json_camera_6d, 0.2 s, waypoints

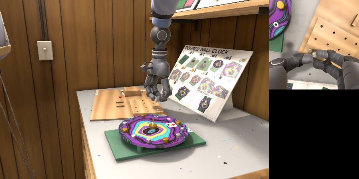R 96 43 875, -1 95 30, -48 -26 84, 2, tips 0 -14 159, 15 14 161, -15 8 159. Camera 337, 0 -96 -27
{"arm": {"position": [0.096, 0.043, 0.875], "rotation": [-0.877, 0.138, -0.460, -0.480, -0.264, 0.836], "gripper": 0.002, "thumb": [0.000, -0.014, 0.159], "index": [0.015, 0.014, 0.161], "middle": [-0.015, 0.008, 0.159]}}

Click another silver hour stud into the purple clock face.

{"arm": {"position": [0.091, 0.046, 0.817], "rotation": [-0.877, 0.133, -0.462, -0.481, -0.265, 0.836], "gripper": 0.000, "thumb": [0.000, -0.011, 0.157], "index": [0.015, 0.008, 0.159], "middle": [-0.015, 0.007, 0.159]}}
